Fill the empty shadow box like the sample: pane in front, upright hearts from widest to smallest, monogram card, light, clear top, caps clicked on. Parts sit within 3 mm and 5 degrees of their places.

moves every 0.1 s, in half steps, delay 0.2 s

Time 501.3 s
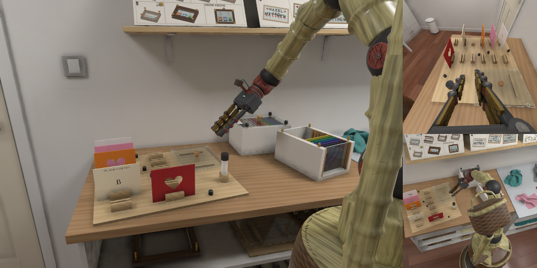C519 R514578481431566471461500592026e585470420

R393498482500504500500
R392498484
R393498482
R393498482501502502500
R393498482501504502500
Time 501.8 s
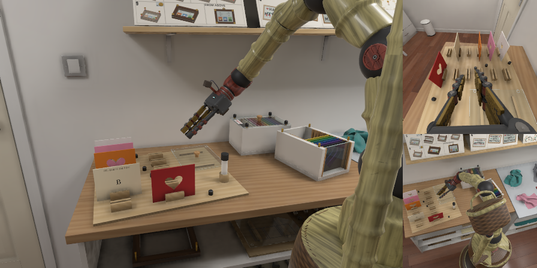C519 R486578477431567472463500593026e574471419

R392496484
R392498484501504502500
R392498484
R393498482499504502500
R394496485
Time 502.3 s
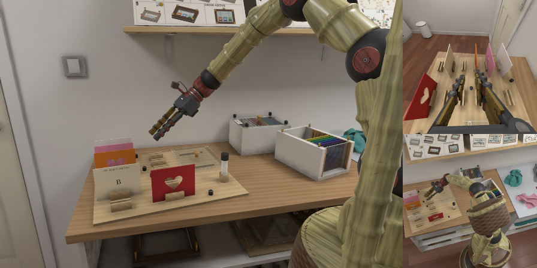C519 R457579472430567474464499593026e561475420

R394498485
R401496484501504502500
R411498485
R433500489
R456504495
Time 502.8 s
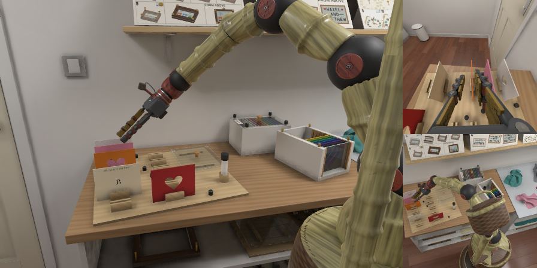C519 R430579468430567475466500594026e547482420

R480504499
hold
hold
hold
R502496499
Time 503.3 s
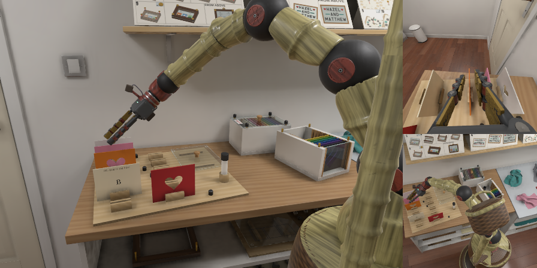C519 R421580467429566476467499594026e540486421

hold
hold
R504496501
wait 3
R505510497
R505524497
R505538495
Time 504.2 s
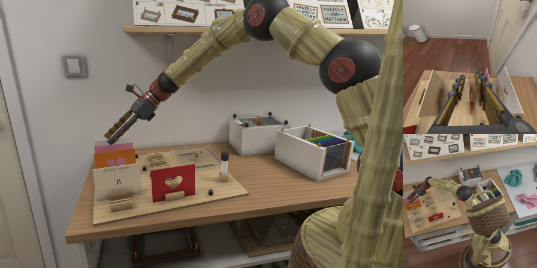C519 R422580467429566476467499594026e541486421

R503540497
R502534499
R504522499
R504510499
hold
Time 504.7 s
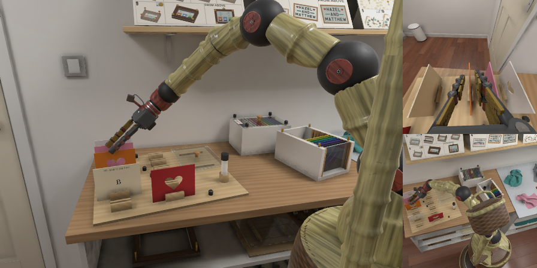C519 R422589467429566476467499594026e539490423

hold
R502496499500500500474
hold
hold
hold
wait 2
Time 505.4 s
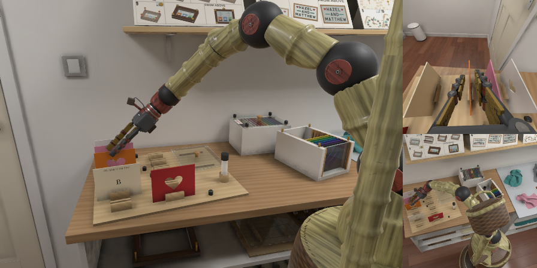C519 R422591467429566476467499594026e538491423

hold
hold
hold
hold
hold
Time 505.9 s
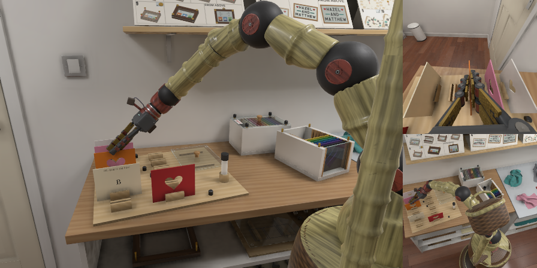C519 R422591467429566476467499594003e538491423

hold
hold
hold
R502468499
R508442500
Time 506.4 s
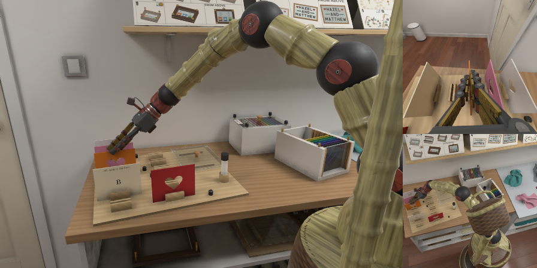C519 R422591467429566476467499594002e538491423

R530422504
R560428509
R585442516499498502500
R603464519
R611478519498496501500
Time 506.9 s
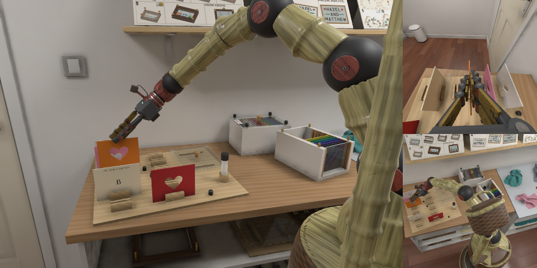C519 R427579468429566476467499595002e545483420

R613478519
R613478519500496500500
R613476519500496500500
R611478517
R611478519498496499500
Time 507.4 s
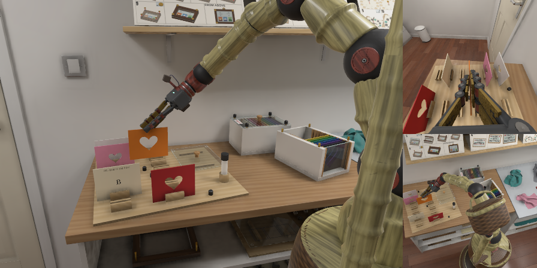C519 R455572473428565475466498594002e560474418

R611478519
R613478519
R613478519500496500500
R613478519
R613478519
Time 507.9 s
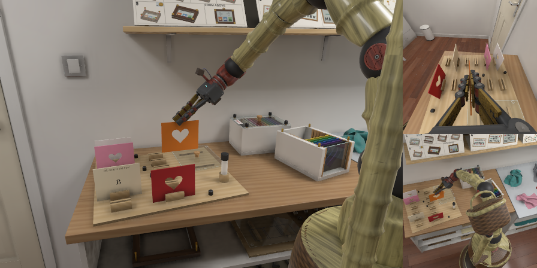C519 R483567478428564473464499593002e574468415

R613478519498496499500
R613476519
R610478521500496500500
R611478519
R611478519499496502500
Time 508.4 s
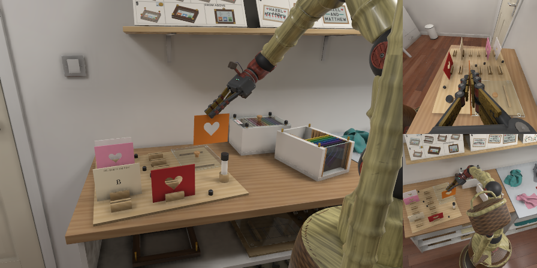C519 R512561483428563471462499593002e586465414

R613480519
R612482521498496499500
R613486519498496499500
R611486519
R611490519499498502500
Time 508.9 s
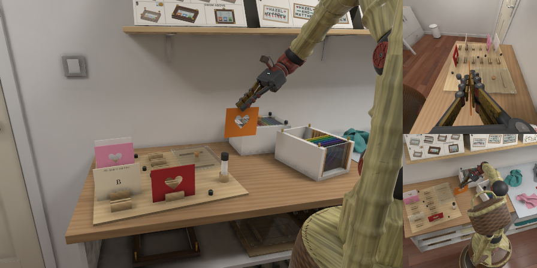C519 R541556488428562470460498592002e596465415

R611492519500496500500
R611496519
R611498519500498500500
R611502517499498502500
R611504517
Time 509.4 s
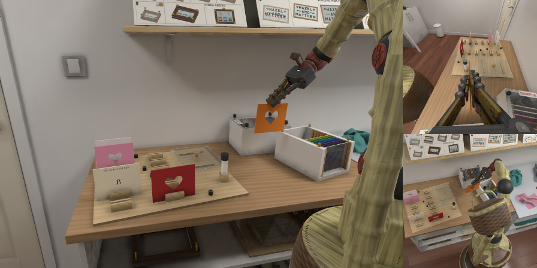C519 R570554493428562468459498591002e606467420

R611506519500496500500
R609506518
R605506517498496499500
R597504515
R574508511500498500500
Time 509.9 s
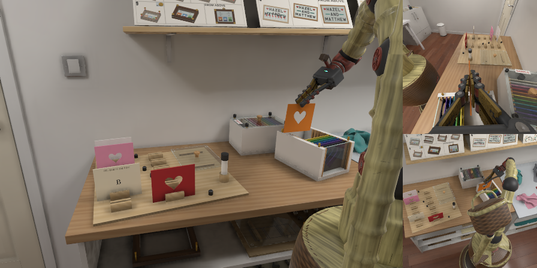C519 R599555498428561467457498590002e618473428

R546510506
R520506501
hold
R499498496
hold
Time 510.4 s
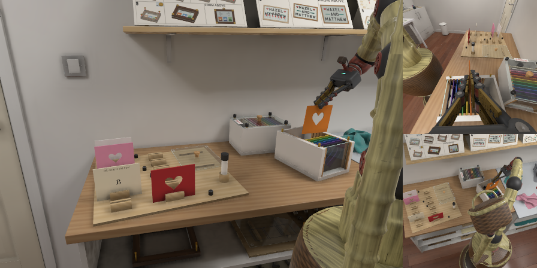C519 R616558501428560466456499590002e626479434

hold
hold
hold
R497496497
hold
hold
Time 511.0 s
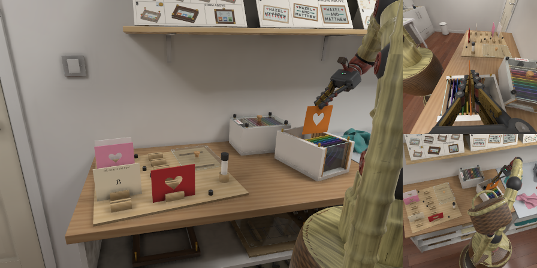C519 R616558501428561466456499590002e626479434

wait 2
R499502496
R497506495
R497506495
R499506498
R501506498
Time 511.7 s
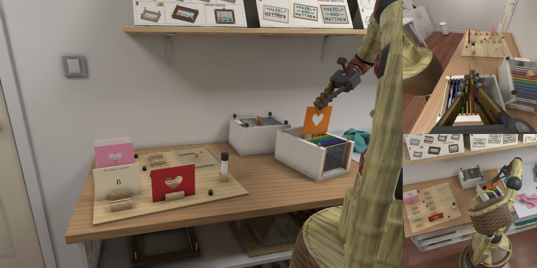C519 R615559501428561466456499590002e626479434

R502506499
R502506499
R502506499
R501506498
R499506496501500498500
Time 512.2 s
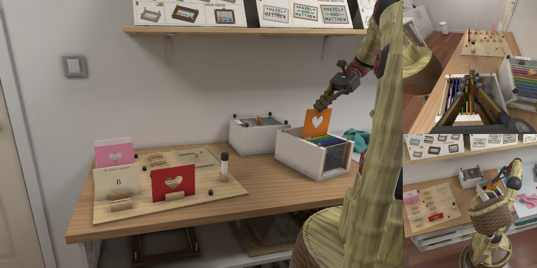C519 R616561501428561466456499590002e627480435

R499506496501500496500
R499506496
R499502498
hold
hold
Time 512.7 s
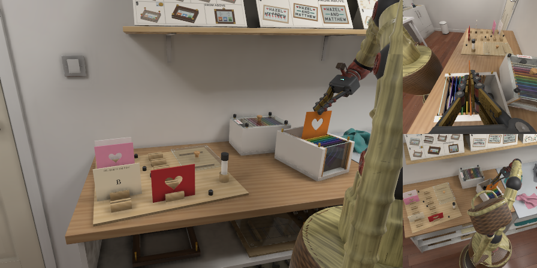C519 R615564501429561466456499590002e627481435

R501496498502500499500
hold
R501500498
R497514497503500495500
R493534494504500491500
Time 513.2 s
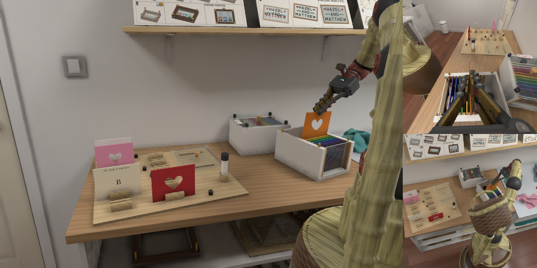C519 R615564501429561466456499590002e627481435

R491550494504500491500
R493560494504500493500
R497568495
R497566495
R499554498
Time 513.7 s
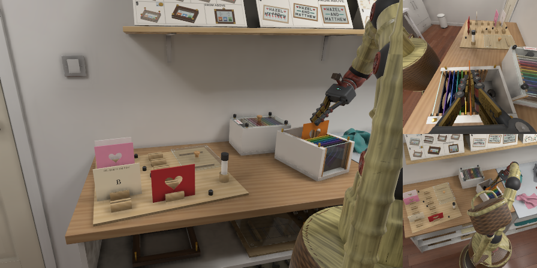C519 R614576500432566467456499590002e626482436

R499538498502500499510
R499518496502500499507
hold
hold
hold
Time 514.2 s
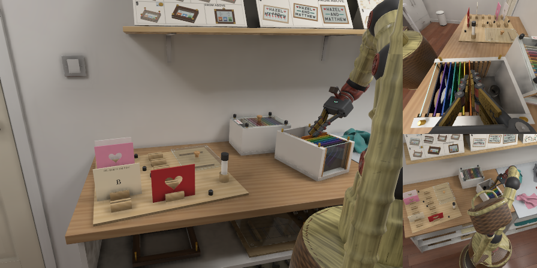C519 R614587500432566468456498590002e627486439

hold
hold
hold
R499496498
hold
hold
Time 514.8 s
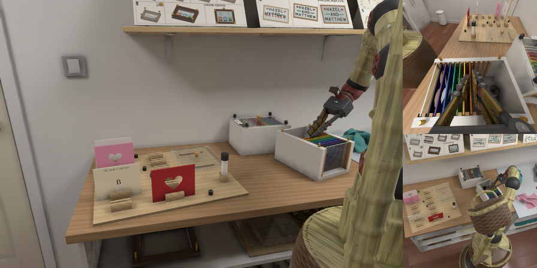C519 R614587500432566468456498590012e627486439

hold
R497470497
R491448494500500500513
R464444480
R431460463500502500500
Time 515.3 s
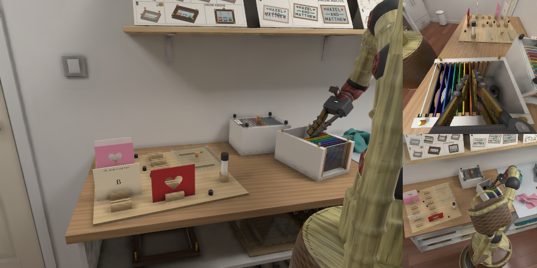C519 R613586500432566468456498590012e627485439

R409478453
R403490450500502500500
R402498450498504499500
R402498450
R400498447
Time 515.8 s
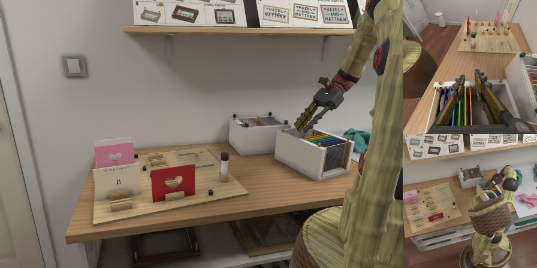C519 R596578492432567469457498590026e617475429

R400496449499502502500
R402498450499504502500
R402498450
R402498448502504501500
R400498449
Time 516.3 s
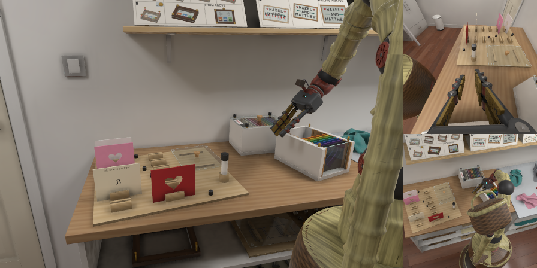C519 R570578479432566470459499591026e606468418

R400498447
R402498450499502502500
R402498450499504502500
R402498450
R402496450500504500500
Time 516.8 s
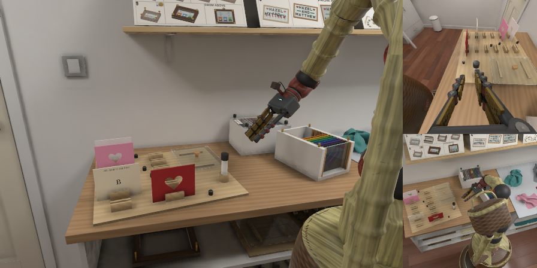C519 R544578466431567472461499592026e596464407

R402498450
R402498450499504502500
R403498452
R403496452
R403496452499504502500
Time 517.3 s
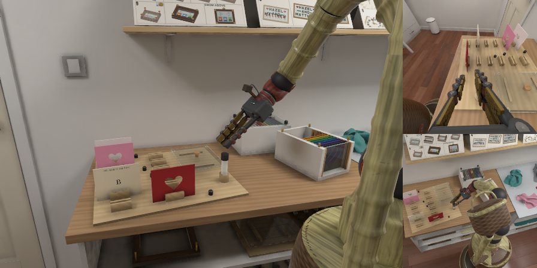C519 R518579453431567473463499593026e589462398

R403498450
R403498450
R409498453501502502500
R417498460501504502500
R438500469
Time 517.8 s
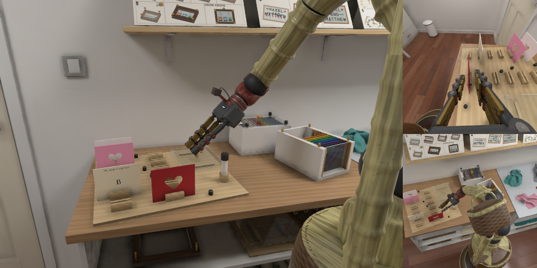C519 R492579441430567474465500594026e582462394

R460504479
R482504491
hold
hold
hold
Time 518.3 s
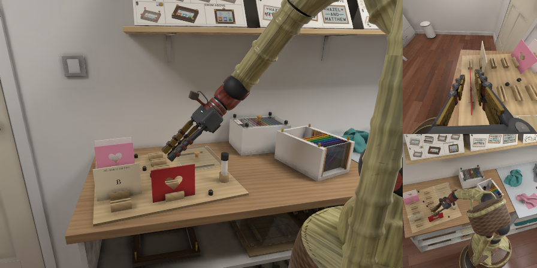C519 R477580434429567476467499594026e577463393

hold
hold
R504496501
R506498502
hold
hold
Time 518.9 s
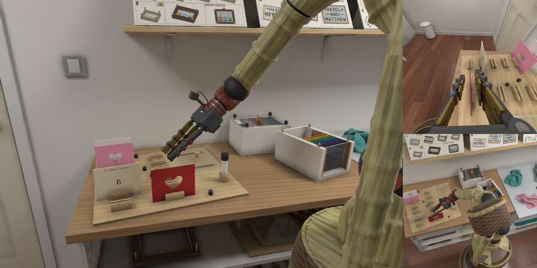C519 R477580434429566476467499594026e577463393

R502496499
hold
R502502499
R504516499
R504532499
R502540501
R502538501
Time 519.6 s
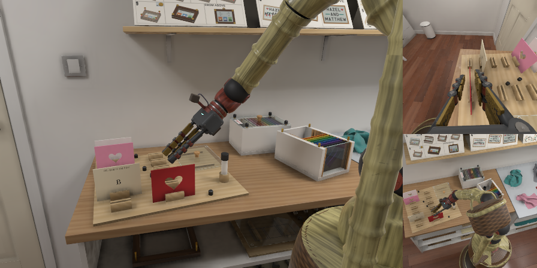C519 R478583434429566476467499594026e576463394

R502530499
R504516499
hold
hold
hold
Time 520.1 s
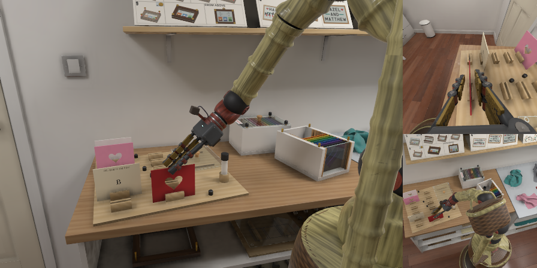C519 R477591434429566476467499594026e572467399

R502498499500500500474
hold
R502496501
hold
hold
hold
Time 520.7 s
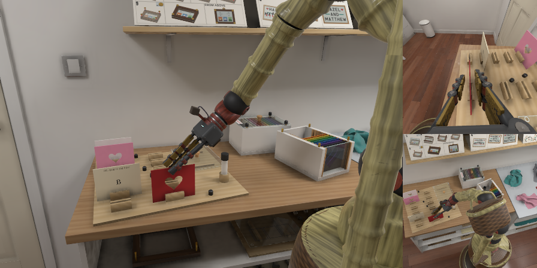C519 R477591434429566476467499594026e572467399

hold
hold
hold
hold
hold
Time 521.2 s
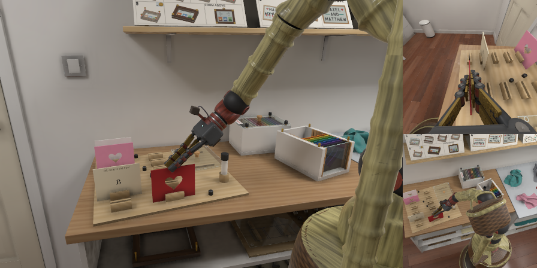C519 R477591434429566476467499594003e572467399

hold
hold
hold
R502472499
R506446500
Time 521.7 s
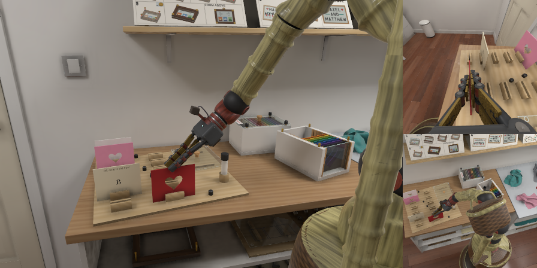C519 R477591434429566476467499594002e572467399

R522424510
R544422520
R569438535498498501500
R588460544
R595472549498496501500
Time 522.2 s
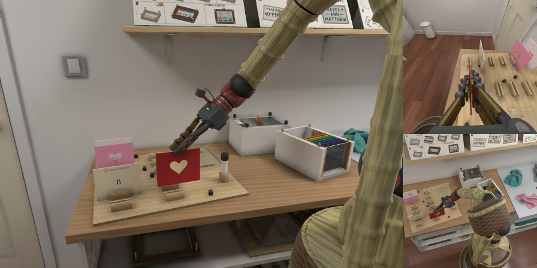C519 R483577437429566476467499594002e579462392

R597474550499496502500
R597474548
R597474548500496500500
R597474548
R597474548498496499500
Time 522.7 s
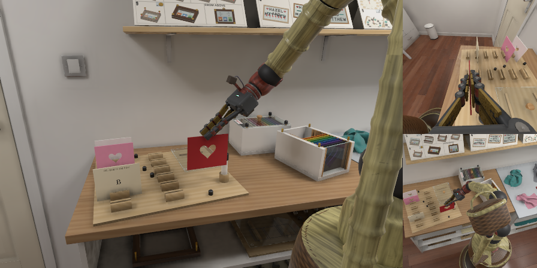C519 R507570449428564474465499594002e588459392

R597474548
R597474550499496502500
R597474550
R597476548
R595474548500496500500
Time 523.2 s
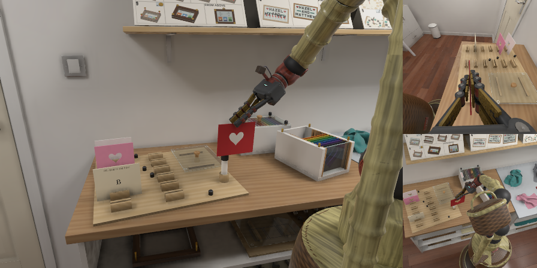C519 R532563462428563472463499593002e594459396

R595474548
R595474548498496499500
R597476548498496501500
R597480548
R597486548499496502500
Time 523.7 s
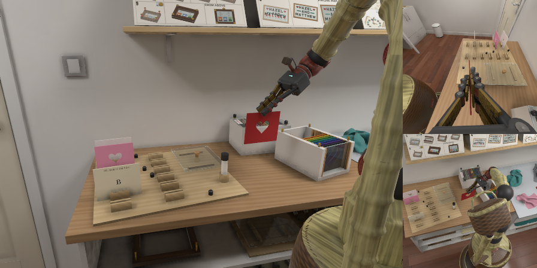C519 R557557475428563470461499592002e600461404

R597490548
R597492550
R597496548500498500500
R595500548499496502500
R595504548
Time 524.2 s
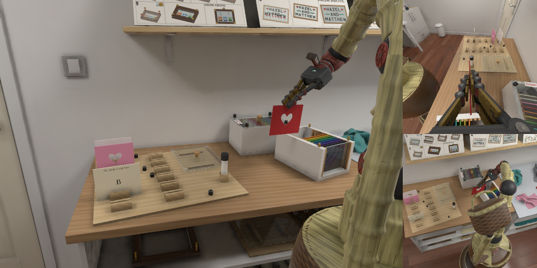C519 R582554488428562468459499591002e609465416

R595508548
R592508545500498500500
R584508541
R563510529499498502500
R539510518
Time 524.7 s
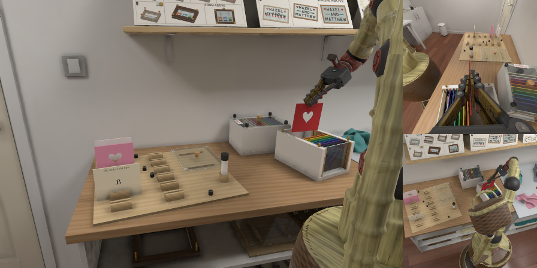C519 R607555501428561466457499590002e621475430

R515508506
hold
hold
hold
hold
